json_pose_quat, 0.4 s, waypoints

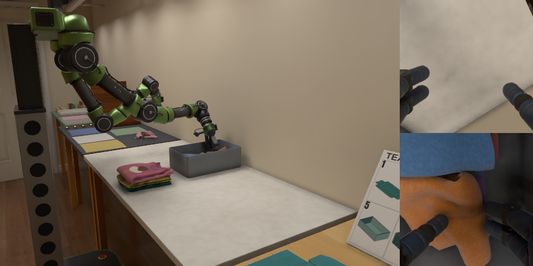R 729 -171 75, 20 -10 -97, 13 99 -8, 37, tips 0 -28 146, 12 26 146, -12 26 147. L 579 239 207, 9 4 -100, 64 76 8, 79, tips 0 49 146, 12 -47 147, -12 -48 146. Base. Camera -122 -1659 538, 45 87 -21, 89 -46 -3
{"right": {"position": [0.729, -0.171, 0.075], "rotation": [0.103, 0.062, 0.992, -0.046], "gripper": 0.037, "thumb": [0.000, -0.028, 0.146], "index": [0.012, 0.026, 0.146], "middle": [-0.012, 0.026, 0.147]}, "left": {"position": [0.579, 0.239, 0.207], "rotation": [0.035, 0.343, 0.938, 0.032], "gripper": 0.079, "thumb": [0.000, 0.049, 0.146], "index": [0.012, -0.047, 0.147], "middle": [-0.012, -0.048, 0.146]}, "base": [0.000, 0.000, 0.000]}

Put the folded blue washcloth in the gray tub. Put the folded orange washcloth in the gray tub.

{"right": {"position": [0.729, -0.171, 0.100], "rotation": [0.103, 0.063, 0.991, -0.051], "gripper": 0.040, "thumb": [0.000, -0.029, 0.146], "index": [0.012, 0.028, 0.146], "middle": [-0.012, 0.028, 0.147]}, "left": {"position": [0.580, 0.238, 0.207], "rotation": [0.035, 0.340, 0.939, 0.033], "index": [0.012, -0.048, 0.147], "middle": [-0.012, -0.048, 0.147]}}
